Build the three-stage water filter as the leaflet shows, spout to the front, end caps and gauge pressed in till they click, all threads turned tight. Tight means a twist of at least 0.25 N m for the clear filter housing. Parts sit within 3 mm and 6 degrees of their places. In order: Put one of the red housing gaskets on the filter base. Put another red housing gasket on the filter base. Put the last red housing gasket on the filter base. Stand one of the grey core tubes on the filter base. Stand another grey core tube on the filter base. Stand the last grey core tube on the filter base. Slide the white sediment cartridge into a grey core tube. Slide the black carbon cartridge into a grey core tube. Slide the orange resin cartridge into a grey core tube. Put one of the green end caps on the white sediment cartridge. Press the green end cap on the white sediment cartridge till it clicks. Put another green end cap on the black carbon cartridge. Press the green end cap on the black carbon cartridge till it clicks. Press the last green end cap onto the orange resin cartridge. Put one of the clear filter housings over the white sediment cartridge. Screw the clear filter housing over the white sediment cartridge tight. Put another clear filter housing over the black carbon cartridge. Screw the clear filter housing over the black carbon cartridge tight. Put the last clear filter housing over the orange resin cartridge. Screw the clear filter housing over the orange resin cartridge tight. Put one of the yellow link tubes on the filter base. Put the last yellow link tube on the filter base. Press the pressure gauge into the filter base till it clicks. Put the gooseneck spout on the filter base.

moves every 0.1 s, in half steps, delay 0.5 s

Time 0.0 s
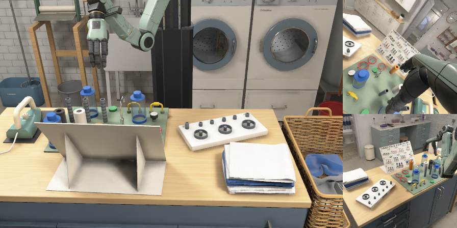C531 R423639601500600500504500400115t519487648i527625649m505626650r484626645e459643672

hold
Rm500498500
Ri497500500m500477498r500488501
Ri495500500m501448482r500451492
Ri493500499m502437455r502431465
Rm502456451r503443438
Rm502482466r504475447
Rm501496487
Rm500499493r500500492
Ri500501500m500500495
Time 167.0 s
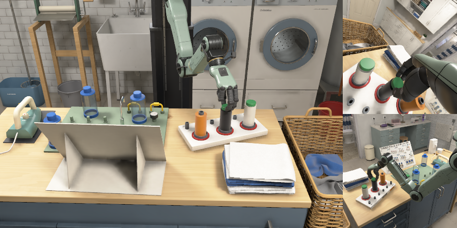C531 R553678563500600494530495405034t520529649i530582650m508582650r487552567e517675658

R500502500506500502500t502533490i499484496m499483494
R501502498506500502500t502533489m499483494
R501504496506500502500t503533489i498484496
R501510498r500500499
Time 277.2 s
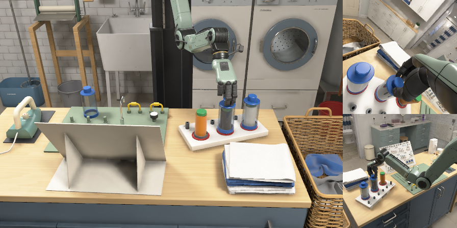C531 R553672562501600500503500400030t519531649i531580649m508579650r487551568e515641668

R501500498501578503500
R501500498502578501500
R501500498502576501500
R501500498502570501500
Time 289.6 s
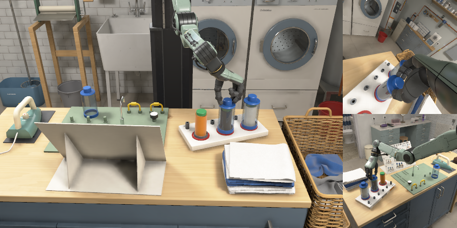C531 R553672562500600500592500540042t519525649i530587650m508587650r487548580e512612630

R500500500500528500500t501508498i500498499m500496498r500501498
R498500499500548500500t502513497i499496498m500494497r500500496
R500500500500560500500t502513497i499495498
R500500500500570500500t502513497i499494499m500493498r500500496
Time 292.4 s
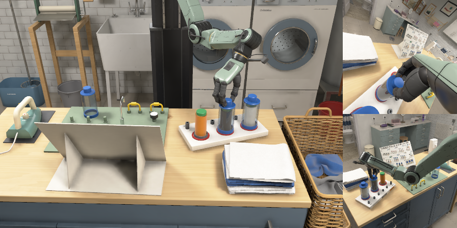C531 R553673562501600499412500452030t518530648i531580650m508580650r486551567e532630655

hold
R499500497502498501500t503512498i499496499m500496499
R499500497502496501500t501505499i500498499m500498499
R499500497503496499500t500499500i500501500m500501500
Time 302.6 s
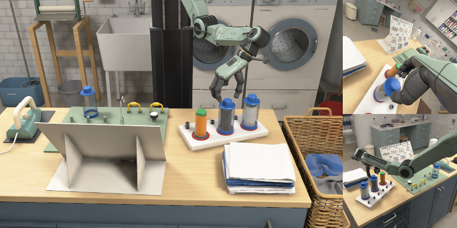C531 R552667562500600500403500474058t519518648i531594650m508595650r487548580e537621648

R399506528499488502500
R400504531499490502500
R400502531499492502500
R398502532501492503500
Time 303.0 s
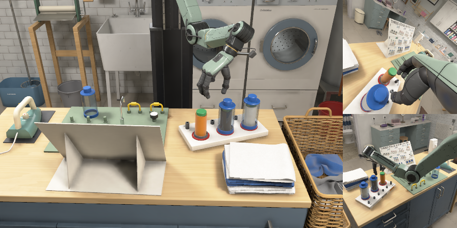C531 R537665566501600499407500464058t519518648i531594650m508595650r487548580e527631655

R400502533502492501500
R401500533502492501500
R401500533499492502500
R401500535499492502500
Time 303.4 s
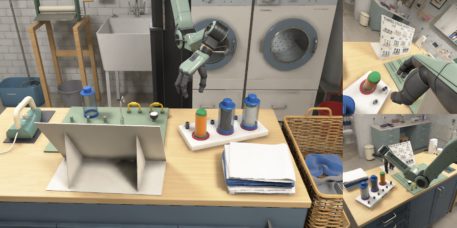C531 R515666572501600498410500456058t519518648i531594650m508595650r487548580e514641666

R401500535501492503500
R401500533501492503500
R401502533499492502500
R401502533499492502500
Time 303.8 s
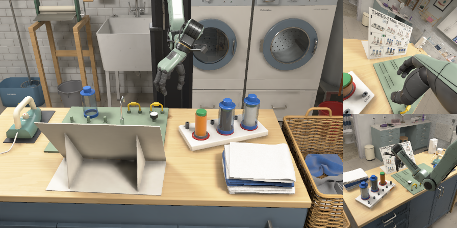C531 R492666579501600499413500450058t519518648i531594650m508595650r487548580e504646676

R401500533502492501500
R401500533502492501500
R401502533499492502500
R401502535499492502500
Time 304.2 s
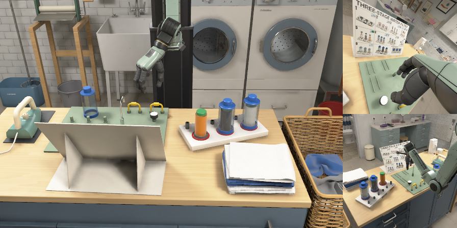C531 R470666587500600499417500444058t519518648i531594650m508595650r487548580e497648684

R399500534499492502500
R400500533499492502500
R402500531501492503500
R400498531501492503500
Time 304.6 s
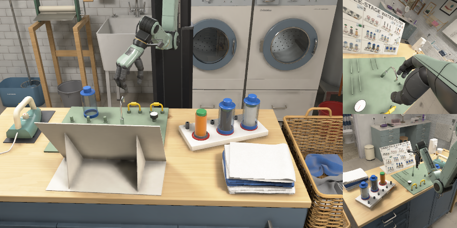C531 R449666594501600500421501439058t519518648i531594650m508595650r487548580e492649689

R402498531499492502500
R405504530500492500500
R412512528500492500500
R440522519499494502500
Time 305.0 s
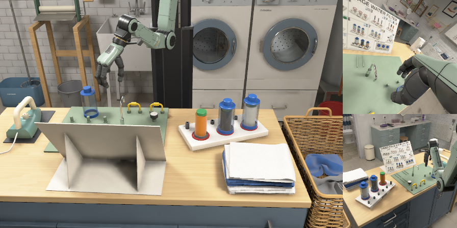C531 R426667602501600500425500433058t519518648i531594650m508595650r487548580e486649690

R471530509
R492520504
hold
hold
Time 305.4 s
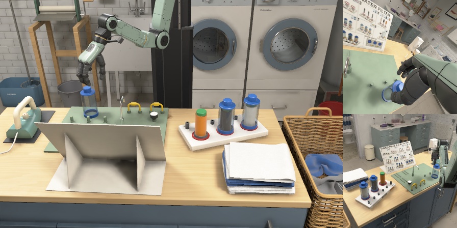C531 R405667609501600500430501428058t519518648i531594650m508595650r487548580e477647688

hold
hold
hold
hold
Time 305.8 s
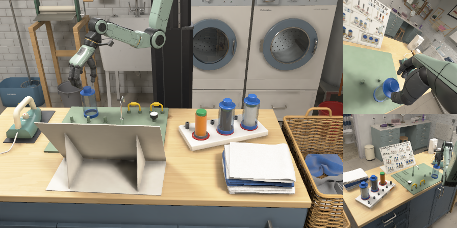C531 R396672611501600500432500426058t519518648i531594650m508595650r487548580e474646689

R501500498
R501500498
R501500498
hold
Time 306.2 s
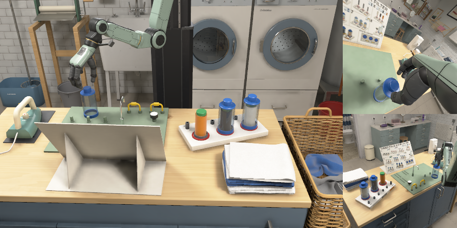C531 R396672611500600500432500427058t519518648i531594650m508595650r487548580e474646689

hold
R502514501t500503500i500498500m500498500
R501528503t500506500i500495500m500495500
R501532503i500495500
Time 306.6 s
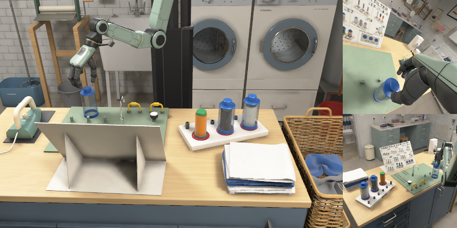C531 R396672611500600500432500427058t519518648i531594650m508595650r487548580e474646689

R500530500t500504500i500495500m500495500
R500518500t500503500i500495500m500495500
R500506500t500503500i500495500m500495500
Rt500503500i500495500m500495500
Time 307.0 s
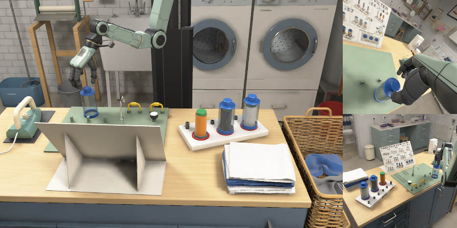C531 R396674611500600500432500427055t519519648i531593650m508594650r487548580e474646689

Rt500503500i500495500m500495500
Rt500504500i500494500m500495500
Rt500504500i500494500m500495500
Rt500504500i500499500m500495500
